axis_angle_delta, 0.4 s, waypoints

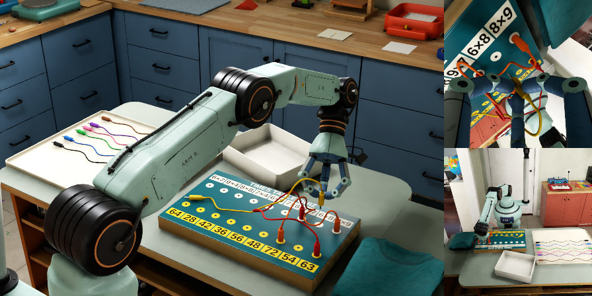R 491 -155 910, -65 -21 -73, -67 -30 68, 13, tips 0 -14 133, 12 7 133, -13 7 133. Base. Camera -538 -620 1669, 71 51 -49, 57 -82 -2

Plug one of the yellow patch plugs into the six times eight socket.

position: 0.6 3.1 6.1; rotation: 0.82 -0.42 0.38 10.3; gripper: 0.9; thumb: 0.0 0.0 0.0; index: -0.2 0.0 -0.1; middle: 0.3 -0.1 -0.1
base: 0.0 0.0 0.0
